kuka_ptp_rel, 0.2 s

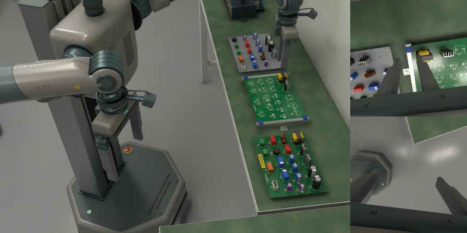R joints 7 123 10 116 128 -90 27, 386 -462 267, 0 0 -100, 0 -100 0, 128. L joints 103 45 -98 95 -81 90 -104, 639 280 80, 1 -1 -100, 45 -90 1, 34. Torso joints 599. Base. Camera 805 -1031 1039, -32 65 -69, 93 37 -7

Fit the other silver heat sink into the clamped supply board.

R: PTP_REL {A1 -0.05, A2 0.03, A3 0.03, A4 -0.02, A5 0.01, A6 0.02, A7 0.00}
L: PTP_REL {A1 1.28, A2 5.16, A3 -1.39, A4 2.48, A5 -0.04, A6 0.03, A7 -2.78}
